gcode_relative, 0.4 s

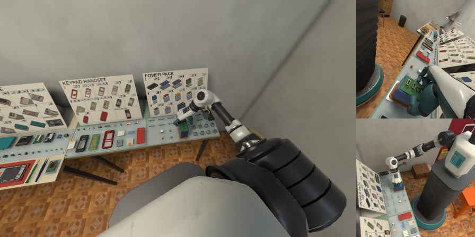R 377 -251 888, -9 5 -100, 33 95 2, 23, tips 17 21 106, 17 73 108, 6 44 67, -10 41 59, -22 40 53. Base. Head -29 54. Camera 58 -40 1506, 50 -28 -82, -48 -88 0

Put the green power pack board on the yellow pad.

G91 G1 X0.0 Y0.0 Z0.0 A0.0 B0.0 C0.0 S27.6
M100 (thumb) -1.1 -6.3 0.8
M100 (index) -0.7 9.0 1.1
